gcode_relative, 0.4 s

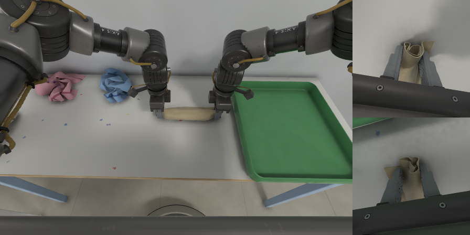R 532 -162 17, 0 0 -100, -100 2 0, 28. L 537 66 17, 0 0 -100, 100 -2 0, 28. Base. Head 0 55. Camera 122 0 569, 57 0 -82, 0 -100 0

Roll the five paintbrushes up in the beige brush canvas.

T1 G91 G1 X-0.1 Y0.1 Z-0.3 A0.0 B0.0 C0.0 S24.4
T2 G91 G1 X-0.9 Y0.0 Z0.0 A0.0 B0.0 C0.0 S24.4
